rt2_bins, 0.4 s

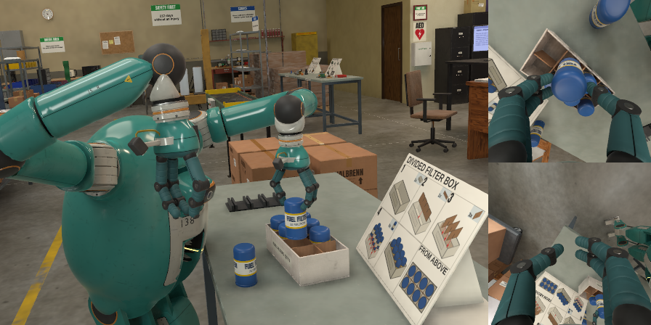R 380 -406 320, 11 -6 -99, -93 33 -13, 17, tips 0 -18 145, 12 16 146, -12 16 146. L 403 62 183, 1 1 -100, -98 20 -1, 47, tips 0 32 145, 12 -31 146, -12 -31 146. Base. Camera 808 -1084 576, -41 88 -23, 91 41 -7

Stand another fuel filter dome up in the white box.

0 128 128 128 128 128 128 220 128 128 128 128 128 128 128 128 128 128 128 99 128 128 128 190 128 128 128 128 128 128 128 128 128 128 128 128
